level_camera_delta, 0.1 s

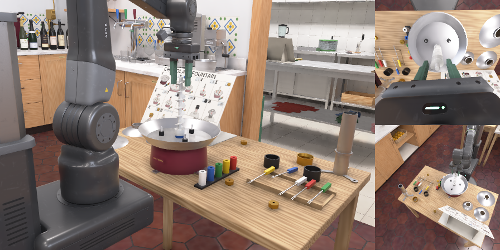R -16 176 1077, 0 100 0, -80 0 60, 46. Base. Camera 1219, 1 29 96, 100 -3 0

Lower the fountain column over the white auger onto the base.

R522462496500505500516 B500500500
